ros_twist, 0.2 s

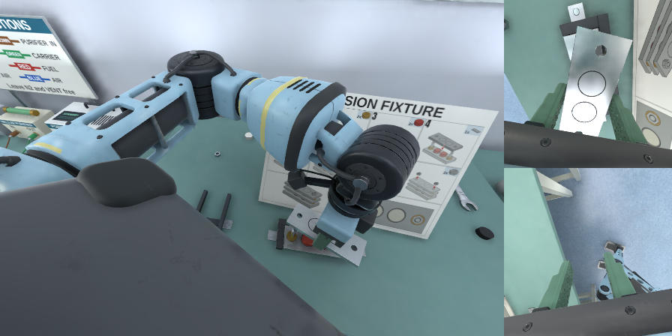R 340 -371 171, 1 -1 -100, -87 -49 -1, 41. L 395 27 91, 0 0 -100, 100 5 0, 56. Base. Head 39 50. Camera 181 48 470, 50 40 -76, 62 -78 0

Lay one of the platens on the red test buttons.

right_twist: {linear: {x: 0.000, y: 0.000, z: 0.000}, angular: {x: 0.00, y: 0.00, z: 0.00}}
right_gripper: {position: 0.041}
left_twist: {linear: {x: 0.002, y: 0.000, z: 0.000}, angular: {x: 0.00, y: 0.00, z: 1.77}}
left_gripper: {position: 0.046}
cmd_vel: {linear: {x: 0.000, y: 0.000}, angular: {z: 0.00}}
head: {pan: 0.00, tilt: 0.00}
